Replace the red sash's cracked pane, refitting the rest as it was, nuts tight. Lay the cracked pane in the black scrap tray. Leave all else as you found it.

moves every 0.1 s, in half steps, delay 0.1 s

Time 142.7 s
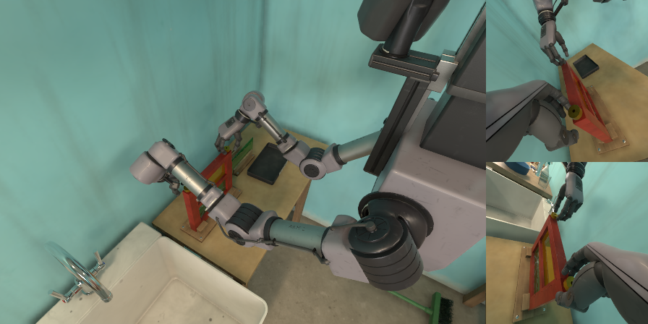C545 R489687454500600500407500463031t515523624i522568625m505571626r489540566l473537560e566668419 L451687408501600500461500408032t515477624i523429625m505431625r489460566l473462559e508656351

R467496550i500503500m500499500 L555498491i500501500m500498500
R507498558m500501500 L536502459t503495500i500498500
R539498540501498503500t495512498 L499500448t503493500
R540500503t499504499 L472500465t501498500
R525502471t500501500 L463502496
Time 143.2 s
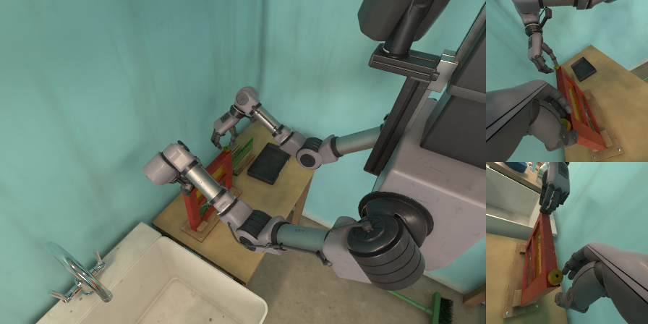C545 R489687464500600500407500463033t514524624i523574626m505570625r489540566l473537560e568667426 L458686402500600501461500408034t515476624i523430625m505424626r489460566l473462559e511664347

R520504456i499493499 L454502510m500508499
R517504456t501499500i499490499 L458502512i500502500m500509499
R488504462t500499500i499490499m500494499 L484500530i499508499m500506499
R454502479i500497500m500492498 L521500543i499510499m500501500
R450498517i500501500 L547500526m500499500
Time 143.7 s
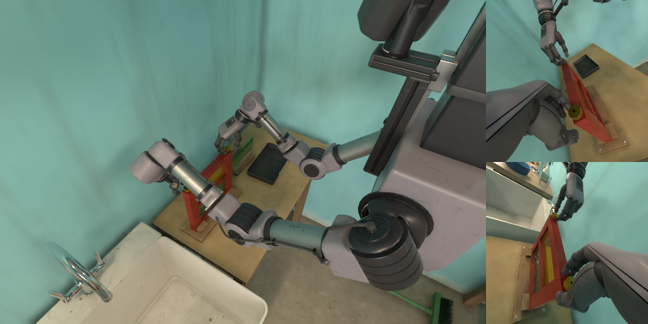C545 R489687454500600500407500462031t515524624i522568625m505571625r489540566l473537560e565668419 L451687408501600500461500408031t515476624i523429625m505432625r489460566l473462559e508656351

R470498550m500499500 L555500491i500500501m500498500
R506498555t495508499i500502500m500501500 L535502458
R538498542t496512499m500501501 L500500446t503493499i500498500
R540500503t499504500 L472500465
R526502472t501500500 L462500498t500499500m500502500
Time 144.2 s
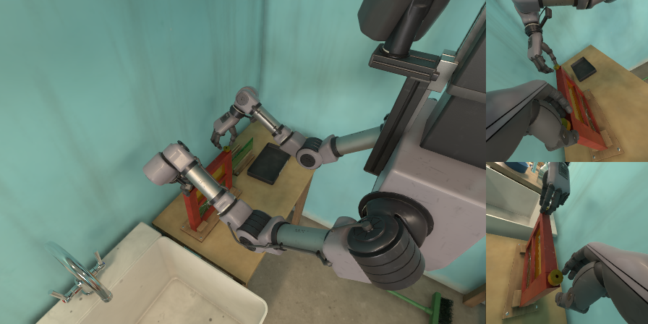C545 R489687464500600500407500462033t514524624i523573626m505570625r489540566l473537560e568667427 L458686402500600501461500408034t515477624i523430625m505424626r489460566l473462559e511664347

R520504456i499493499 L453500509t500501500m500508499
R520504456i499490499 L457502509m500509499
R498504468i499490499 L481502519i499509499m500506498
R476504486i500497500m500492498 L512502526i499511499m500501500
R472500509i500501500m500494498 L527500517i499509499m500498500
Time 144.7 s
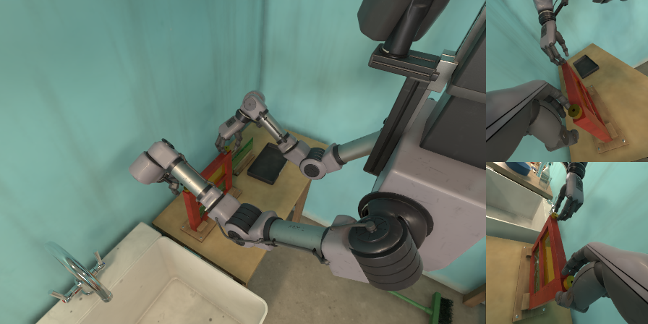C545 R490687455500600500407500462031t515524624i522568625m505572626r489540566l473537560e567669419 L450687406500600500461500408032t515477624i523427625m505432625r489460566l473462559e507656350

R483498525m500499499 L528500496i500502500
R494500517i500502500m500501500 L518500490i500498500
hold
hold
R500500500
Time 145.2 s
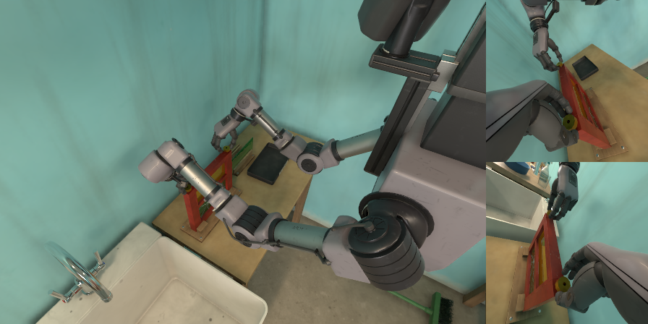C545 R487687458500600500407500462032t515523624i523570625m505570625r489540566l473537560e566667423 L455686406500600500461500408032t515477624i523430625m505429625r489460566l473462559e510660350

R501500498 L500500500500506500500t500499500i500501500m500501500
R499500483500502500500 L498500496500528500500t500497500
R493500473 L497500493500552500500t501488498i500505499m500506498r500500498l500500498
R478500501t500501500 L497500493500562500500t500499500i500502500m500502500r500500499l500500501
R474498540 L498498496500556500500t499498501i500503501m500504501r500501500l500500501
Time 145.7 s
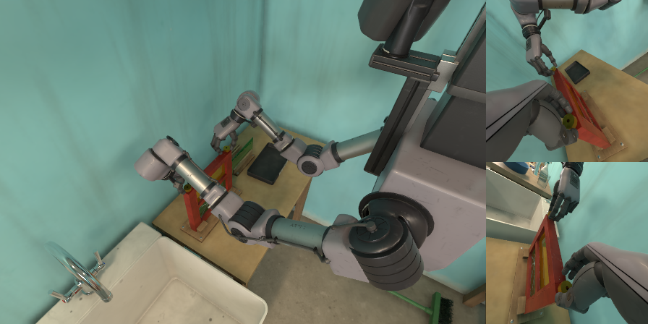C545 R486687456500600500407500463038t517518625i523570625m505570625r489540566l473537560e564666421 L455687405500600500433500426023t516470623i522433625m505432624r489460565l473463559e505651352

R503496553t498507499 L498498499500506500500t500494499i500503500m500504499r500500501l500500501
R536498538t497509499 L500498500500452500500t503471489i499514495m500514494r500500498l500500498
R546504502t499502500 L505504496498416499500t506456476i498524490m500521489r500500497
R528502473 L504502498498398499500t506462480i498521492m500519491r500500497l500500497
R521504457i499493499 L503502499500388500500t506464482m500520492r500500497
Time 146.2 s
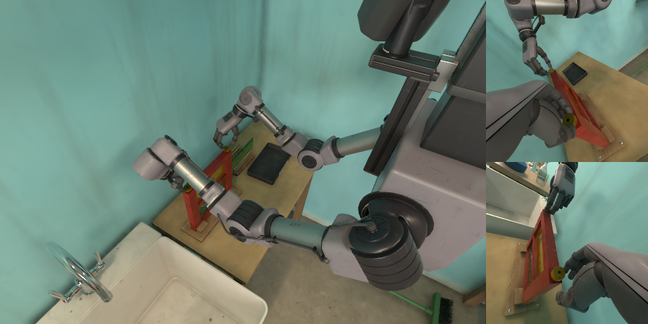C545 R490686462499600500407499463035t514524624i523578626m505570625r489540566l473537560e568668424 L455686406500600499461499408019t514468623i522434625m505434624r489460563l473463558e512663349

R520504459t501499500i499490499 L503502502500388500500t504473489i499515495m500515494
R499504471i499492499m500494499 L502502501500398500500t501490497i500505499m500505498r500500501l500500501
R474502489i500498500m500491498 L502502501499416502500t500500499i500499500m500499500
R470498510i500501500m500493499 L500502500499484502500t500501500
R482498522500504500500t500501500m500498500 L498502499499556502500i500499500m500499500
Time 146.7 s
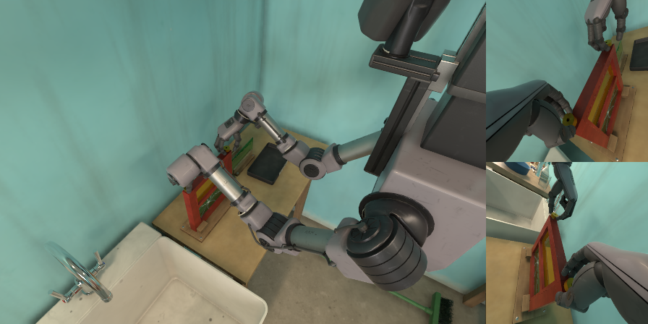C545 R489687455500600500407500463031t515523624i522568625m505570625r489540566l473537560e566668420 L456686406500600500545500411022t513470623i522433625m505432625r489460563l473463558e529672352

R495500516500530500500t500503500i500499500 L497502498500596500500t501500500i500499500
R504500505500558500500t501511498i500494499m500497499r500500499l500500498 L499500497500606500500i500499500m500499500
R507502497500570500500t500502500i500498500m500497500r500500501l500501500 L499498497500612500500
R501500498500560500500i500497500m500496500l500500501 L498498499501608498500t501501501i500499500r500500503l500500502
R498498499500502500500t501517495i499492498m500492497r500500499l500500499 L497498501501594498500t501494499i500504499m500504499
